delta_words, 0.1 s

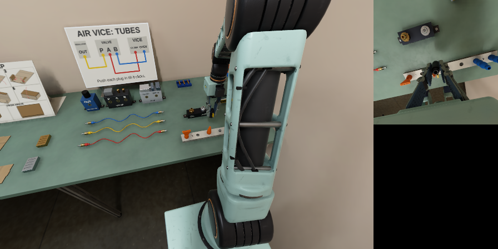R 124 490 519, 0 100 -1, 98 1 22, 22. Base. Camera 599, 0 75 66, 100 0 0

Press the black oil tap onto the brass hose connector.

R left 41 up 1 away 36 tipaway 0 close 22 B500500500
